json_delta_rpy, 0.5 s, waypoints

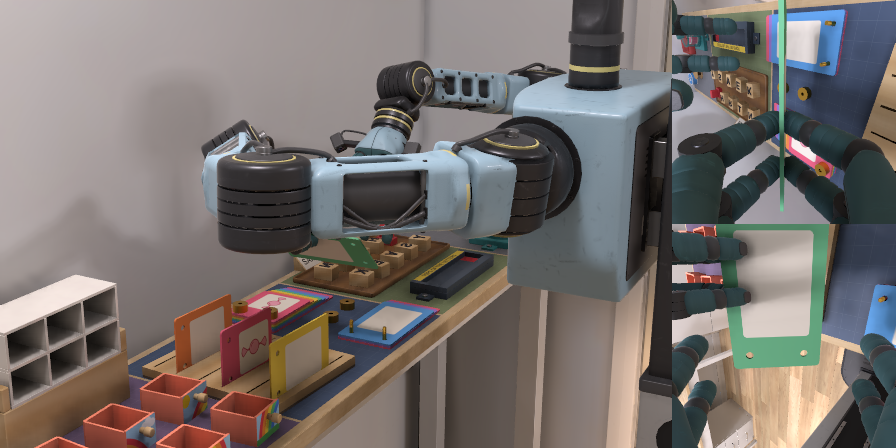R 380 -9 1019, -2 65 -76, 3 -76 -65, 103, tips 19 -59 132, 19 60 131, -19 59 132, -19 -59 132. L 439 66 1002, 4 -73 -68, -3 68 -73, 0, tips 19 4 130, 19 -7 130, -19 -7 131, -19 5 130. Base. Camera -336 1298 1455, 48 -83 -29, -87 -50 -1

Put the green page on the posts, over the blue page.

{"right": {"position": {"x": -4.8, "y": 29.1, "z": -28.7}, "rotation": {"roll": 2.7, "pitch": 0.6, "yaw": 2.1}, "thumb": {"thumb_x": 0.0, "thumb_y": 0.9, "thumb_z": 0.0}, "index": {"index_x": 0.0, "index_y": -1.5, "index_z": 0.0}, "middle": {"middle_x": 0.0, "middle_y": -1.1, "middle_z": 0.0}, "ring": {"ring_x": 0.0, "ring_y": 0.6, "ring_z": 0.1}}, "left": {"position": {"x": -1.2, "y": -1.0, "z": -1.4}, "rotation": {"roll": -0.9, "pitch": 0.2, "yaw": 1.8}, "thumb": {"thumb_x": 0.0, "thumb_y": -28.7, "thumb_z": -21.6}, "index": {"index_x": 0.0, "index_y": 41.3, "index_z": -38.5}, "middle": {"middle_x": 0.0, "middle_y": 42.9, "middle_z": -40.9}, "ring": {"ring_x": 0.0, "ring_y": -40.8, "ring_z": -38.9}}}
